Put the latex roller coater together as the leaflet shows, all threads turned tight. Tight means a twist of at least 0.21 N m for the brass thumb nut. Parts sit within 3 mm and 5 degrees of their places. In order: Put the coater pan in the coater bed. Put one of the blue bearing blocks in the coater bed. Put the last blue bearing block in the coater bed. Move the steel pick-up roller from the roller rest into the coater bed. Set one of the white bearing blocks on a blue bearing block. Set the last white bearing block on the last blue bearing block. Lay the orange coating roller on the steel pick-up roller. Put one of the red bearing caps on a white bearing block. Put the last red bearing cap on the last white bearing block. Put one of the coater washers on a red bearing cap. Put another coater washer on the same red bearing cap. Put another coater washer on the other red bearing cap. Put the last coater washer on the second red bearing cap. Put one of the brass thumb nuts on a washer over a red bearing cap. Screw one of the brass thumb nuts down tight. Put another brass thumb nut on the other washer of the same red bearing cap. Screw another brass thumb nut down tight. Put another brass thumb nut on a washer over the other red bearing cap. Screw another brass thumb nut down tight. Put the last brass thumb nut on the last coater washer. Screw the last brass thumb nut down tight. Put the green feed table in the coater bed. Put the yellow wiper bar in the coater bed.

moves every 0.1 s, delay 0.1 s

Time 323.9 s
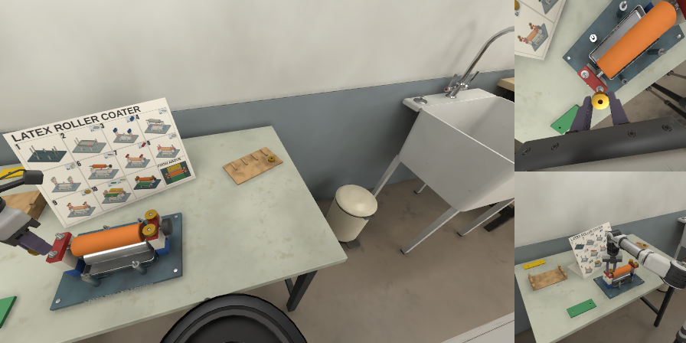C546 R386603299501600499597499474029e417546216 E485545

hold
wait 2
R500501501
R501503502
R501505502
R501506502
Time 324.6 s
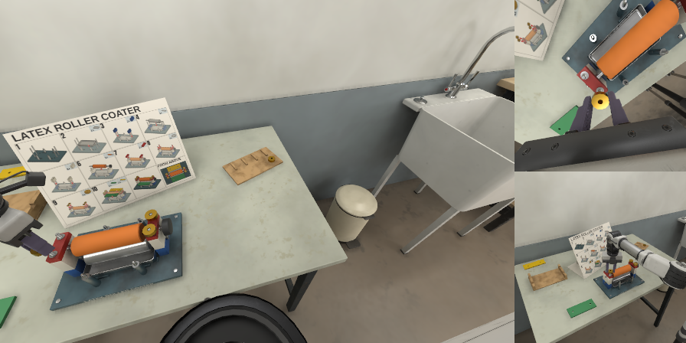C546 R386605300501600499597499474029e417546216 E485545

R500506501
R500506500
R500506500
R500506500
R500506500
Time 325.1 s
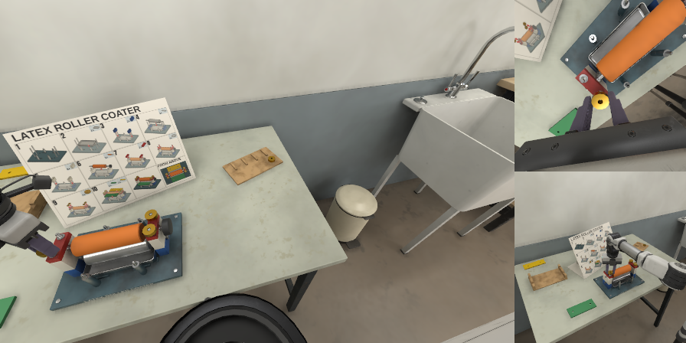C546 R386608300501600499597499474029e416548216 E485545

R500505499
R500503499
R500500500
hold
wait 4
R500500500500522500500
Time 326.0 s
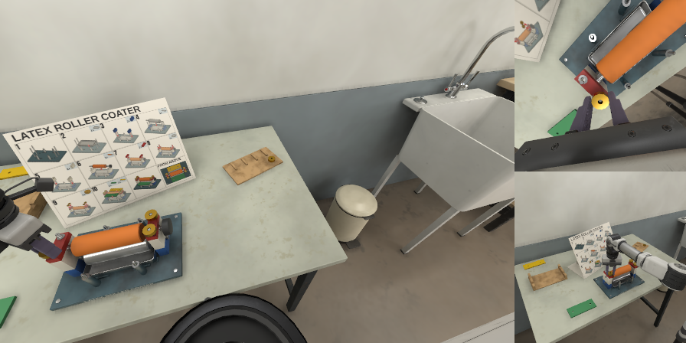C546 R386609300501600499597499474029e416548216 E485545

R500500500500544500500
R500501500500556500500
R500501500500557500500
R500501500500557499500
R500501500500557499500
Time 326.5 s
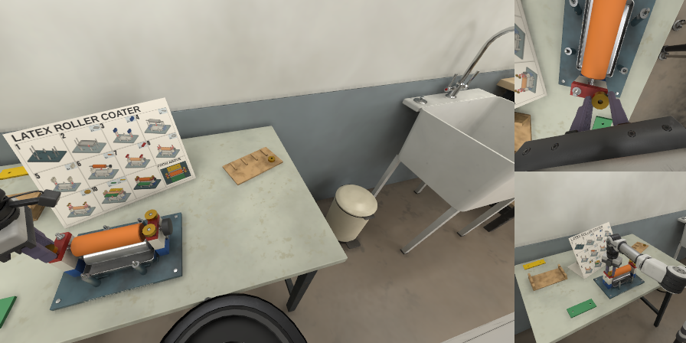C546 R386609300500600499550499413029e415553216 E485545

R500501500500556499500e497514499
R500501500500556500500
R500501500500557500500
R500501500500557499500
R500501500500557499500
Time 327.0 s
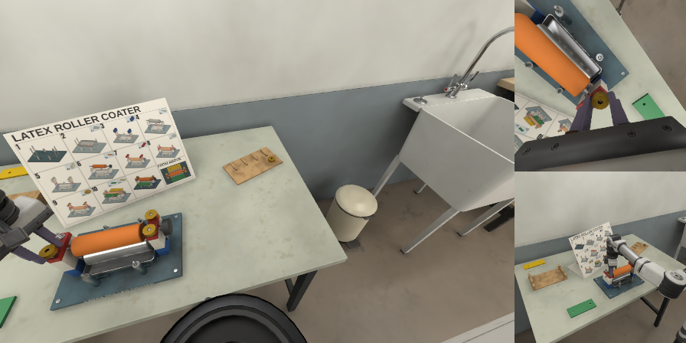C546 R386609300500600499455499411029e413559215 E485545

R500501501500557499500
R500501501500557499500
R500501501500557499500
R500501501500557499500e498512501
R500501501500557499500
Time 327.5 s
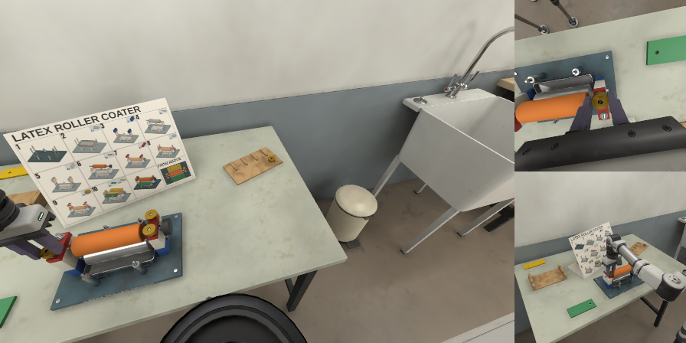C545 R386609300500600498401500489029e413563216 E485545

R500501501500557499500
R501501501500557499500
R501501501500557499500e501492500
R501501501500557498500
R501501501500557498500
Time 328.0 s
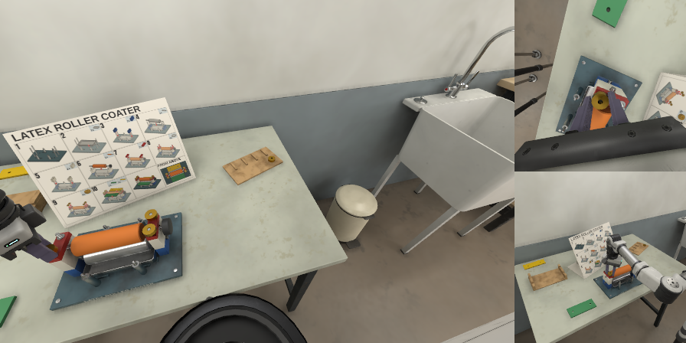C545 R386609300500600499436501577029e413563216 E485545

R501501501499557498500
R501501500499557499500
R501501500500557499500
R501501500500557499500e501492500
R501501500500557499510
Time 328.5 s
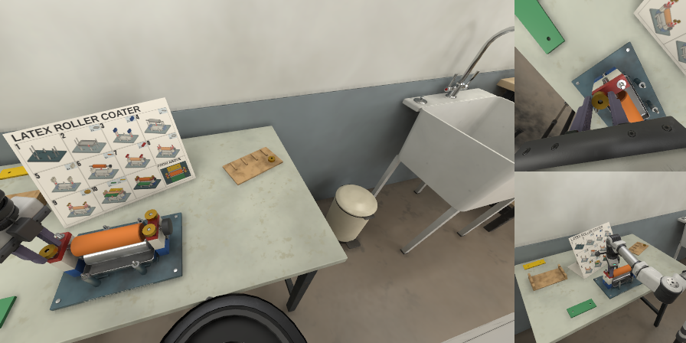C546 R386609300500600499530501595029e412564216 E485545

R501501500500557499506
R501501500500549499500
R501501500500511500500
R500500500500470500500
R500500500499446500500
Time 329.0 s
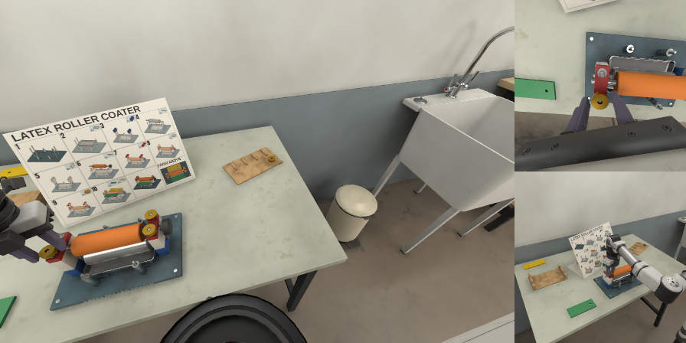C546 R386610300500600499578500562035e413564216 E485545

R500500500500440500500
R500500500500440501500
R500499499500440501500
R500499500500440500500e502488500
R500499500500440500500
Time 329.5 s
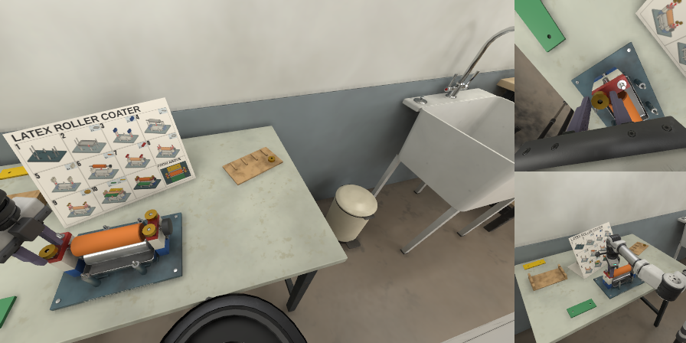C546 R386609300500600499487501599035e413559216 E485545

R500500500500441500500
R500500500500441501500
R500500500500440501500
R500500500500440501500
R499500499500440500500
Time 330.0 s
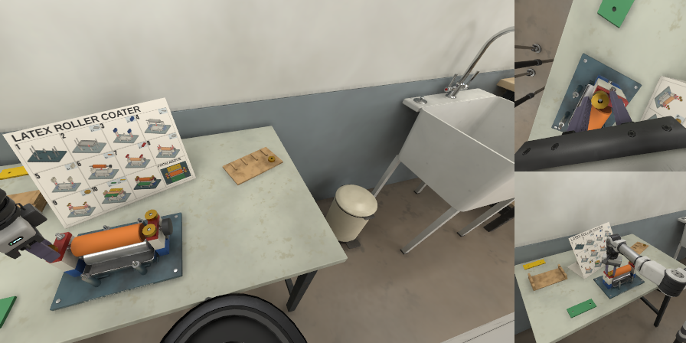C546 R386610300500600499408501538035e415553216 E485545

R500499500500440500500
R500499500500440501500
R500500500500441501500
R500500500500441501500
R500500500500440500500e502492502
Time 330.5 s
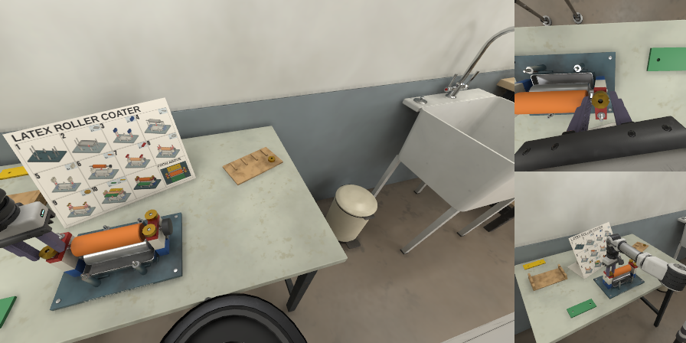C546 R386610300501600498420499440035e416546216 E485545

R500499500500440500500e501498500
R500500500500440501500
R500500500500440501500e501499499
R500500500500441501500e499503499
R500500500500441500500
